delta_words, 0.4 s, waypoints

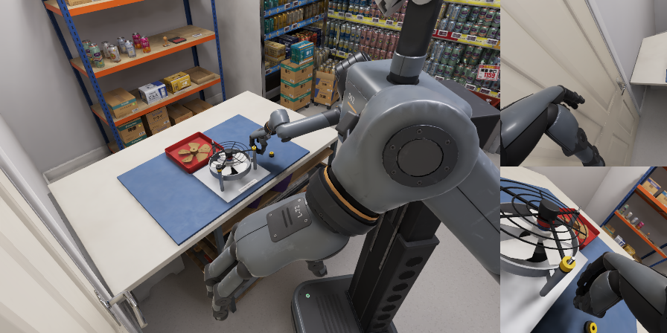R -6 861 1121, -1 100 -2, -81 0 59, 17, tips 17 29 123, 25 61 124, 6 63 124, -13 40 60. L 6 331 188, 0 100 0, 99 0 13, 96, tips 17 13 122, 29 -106 123, 6 -107 125, -18 -107 121. Base. Camera 946, -3 65 76, 100 5 0

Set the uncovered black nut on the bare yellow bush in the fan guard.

R up 93 near 4 ccw 7 close 15t501511497i500495499m500495498r500501497 L right 0 B500500500
